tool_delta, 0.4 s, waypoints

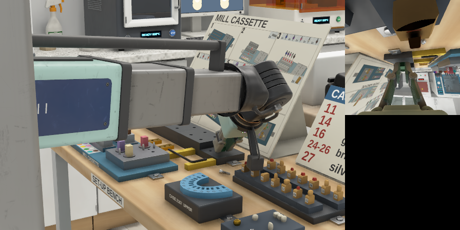R 102 351 1107, -23 66 72, -95 0 -31, 11. Camera 390, 0 25 97, 100 1 0

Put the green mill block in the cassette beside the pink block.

R479502491497497442489
